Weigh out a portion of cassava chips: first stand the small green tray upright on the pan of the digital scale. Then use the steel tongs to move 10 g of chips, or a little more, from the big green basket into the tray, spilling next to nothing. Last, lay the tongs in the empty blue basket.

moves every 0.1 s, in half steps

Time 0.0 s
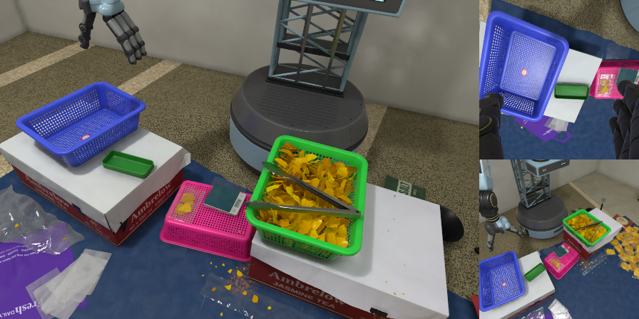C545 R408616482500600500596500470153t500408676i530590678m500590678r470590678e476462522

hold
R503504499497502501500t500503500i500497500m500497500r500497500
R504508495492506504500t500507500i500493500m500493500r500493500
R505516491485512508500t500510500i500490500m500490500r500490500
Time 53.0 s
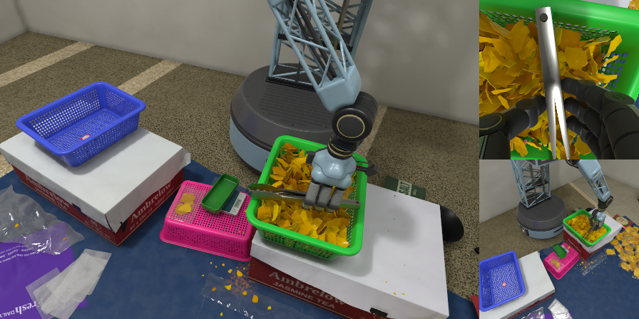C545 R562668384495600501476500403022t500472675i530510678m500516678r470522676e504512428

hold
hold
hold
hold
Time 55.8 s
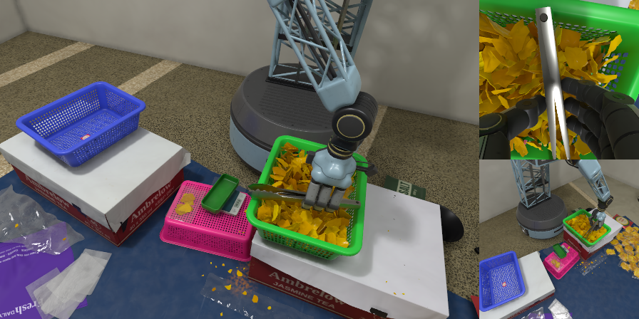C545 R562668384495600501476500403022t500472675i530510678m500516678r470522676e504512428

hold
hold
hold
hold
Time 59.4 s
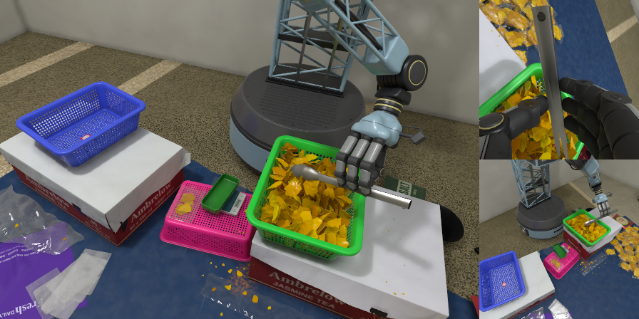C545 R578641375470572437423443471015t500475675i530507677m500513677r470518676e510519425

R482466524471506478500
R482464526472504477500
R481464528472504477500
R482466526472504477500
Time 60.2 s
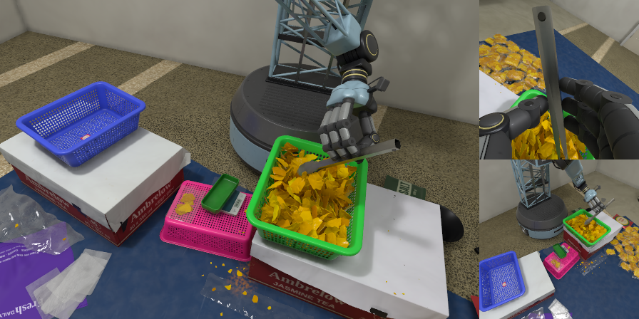C545 R572626385487550414406467495015t500475675i530507677m500513677r470518676e494516436

R482466524472506477500e500490500
R482466526472506477500e494504505
R482464526472506477500e494512506
R483470526474506477500e499518502
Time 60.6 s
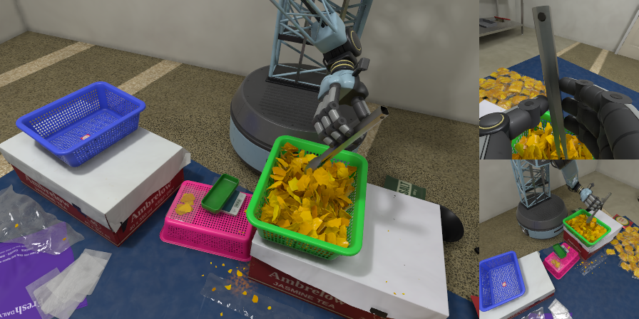C545 R567617391491531405401487505015t500475675i530507677m500513677r470518676e492515437

R485478521475504480500e496522499
R488488517478504483500e503528497
R490502513485502489500e504528495
R496508507491502495500
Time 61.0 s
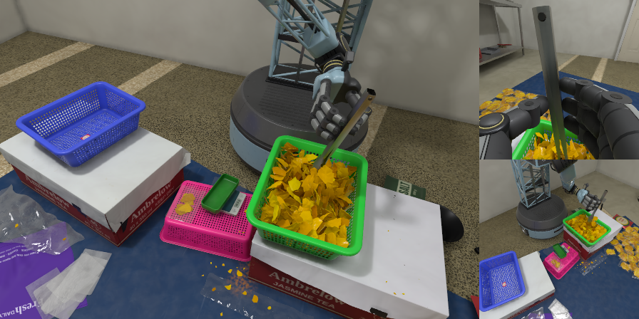C545 R565614395492519402400499508015t500475675i530507677m500513677r470518676e493520437

R497504503495502496500
hold
hold
hold
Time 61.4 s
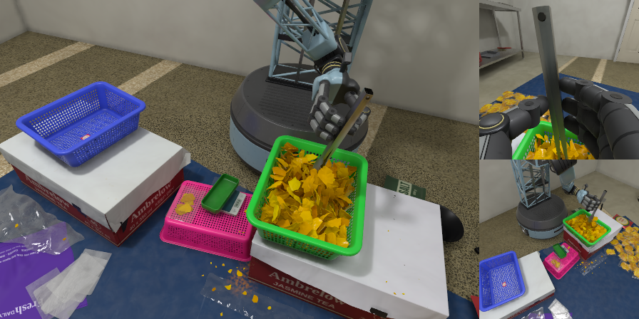C545 R565615395492517402400501509015t500475675i530507677m500513677r470518676e492522437

hold
hold
hold
Rm500496499
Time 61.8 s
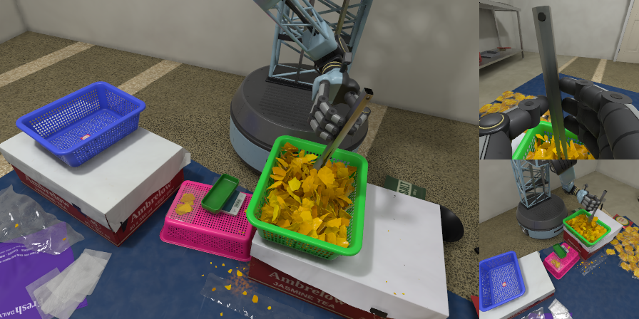C545 R565615395492517402400501509015t500475675i530507677m500513677r470518676e492522437

hold
hold
R500512500t500507499i500496499m500498500r500497499
R501522498t500502500i500499500m500499500r500499500
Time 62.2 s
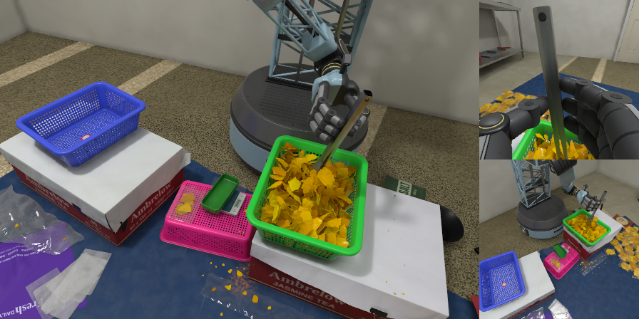C545 R565617395492517402400501509016t500474676i530508678m500513678r470518676e492523437

R501516498t500499500i500500499m500500499r500501500
R500506500i500500499m500500499
Rt500500499i500500499m500501499
Rt500501499i500500499r500500499
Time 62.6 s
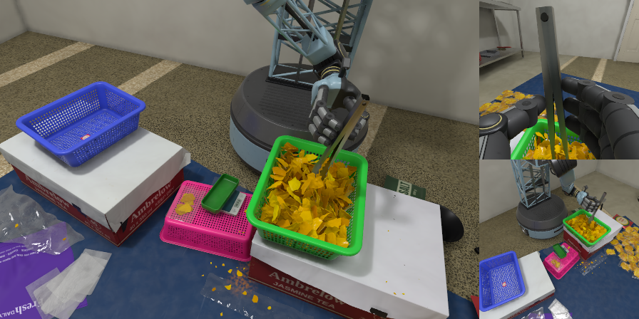C545 R565618395492517402400501509023t500470676i530511678m500516678r470520676e493525437

hold
Rt500504498
R500502500t500502498i500500499m500501499r500501499
R500512500i500500499
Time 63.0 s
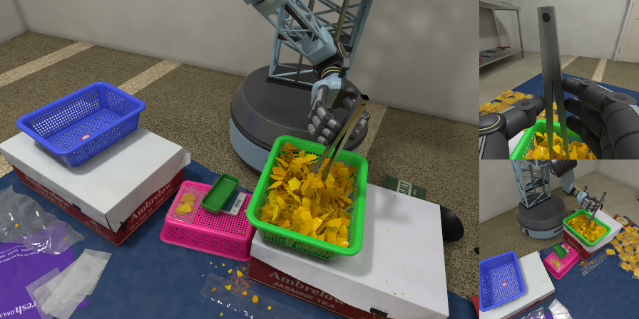C545 R565619395492517402400501509026t500469675i530513678m500518677r470523676e493525437

R500520500m500501500r500501500
R500514500t500503499i500499499
Rt500501500i500501500m500501501r500504502
Rt500505499i500498499m500498499r500501501
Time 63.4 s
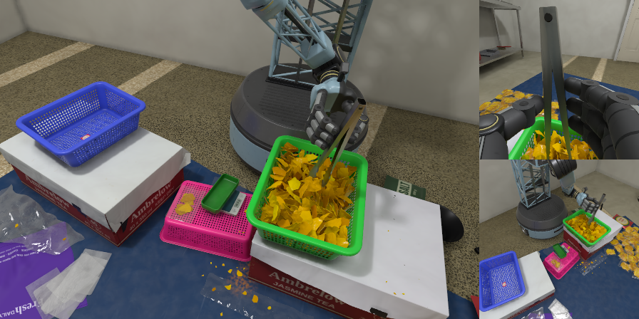C545 R565621394492517402400501509029t500467675i530515678m500520678r470525677e493528437

Rt500509498i500495498m500496498r500498500
Rt500512497i500493498m500493498r500494499
hold
R500502500t500505499i500497499m500497499r500497499
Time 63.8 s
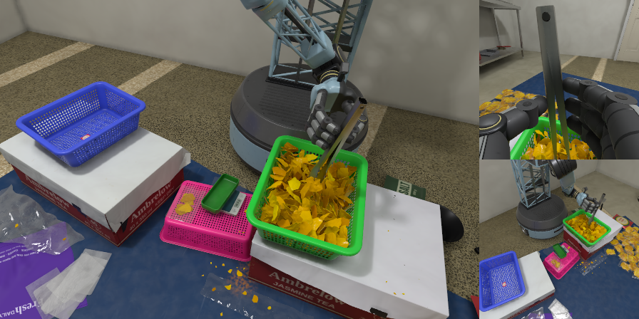C545 R565621394492517402400501509021t500473674i530512677m500517677r470523677e493527437

R501514498t500498500i500501500m500501500r500502500
R501520498t500495501i500503500m500503500r500503500
R500514500i500503500m500503500r500503500
Rt500498500r500502500
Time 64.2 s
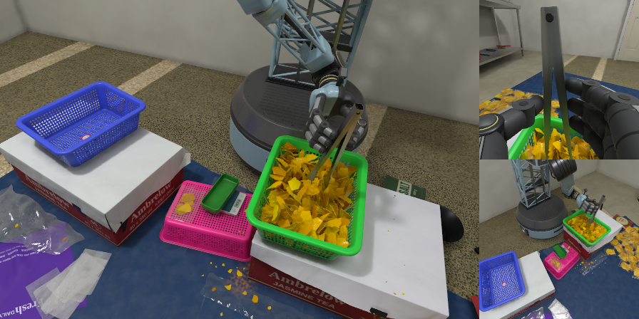C545 R565624394492517402400501509031t500467675i530516678m500521678r470526677e494530437

hold
hold
Rt500503499
Rt500502500i500499500m500499500r500501501
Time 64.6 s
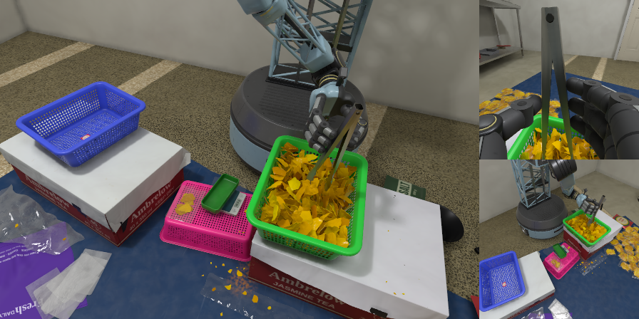C545 R565624394492517402400501509035t500465675i530517678m500523678r470528677e494530437

R500502500r500500501
R501512498t500501500i500499500m500499500r500499500
R501520498t500500499i500500499m500500499r500499499
R500514500i500501500r500500499
